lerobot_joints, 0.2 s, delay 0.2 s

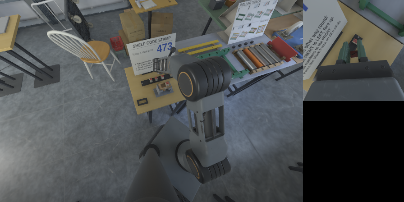R joints -58 40 97 107 -40 105, 454 411 951, 73 0 -68, 14 -98 15, 21. Torso joints 522. Base. Camera -16 202 1525, 29 23 -93, 62 -78 0
{"j1.pos": -58.1, "j2.pos": 40.3, "j3.pos": 96.9, "j4.pos": 106.5, "j5.pos": -40.4, "j6.pos": 104.5, "grip.pos": 23, "t1.pos": 522.5, "forward.pos": 0.0, "left.pos": 0.0, "turn_left.pos": 0.0}

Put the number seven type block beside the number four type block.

{"j1.pos": -52.5, "j2.pos": 32.6, "j3.pos": 107.5, "j4.pos": 95.6, "j5.pos": -16.9, "j6.pos": 89.3, "grip.pos": 13, "t1.pos": 522.5, "forward.pos": 0.0, "left.pos": 0.0, "turn_left.pos": 0.0}
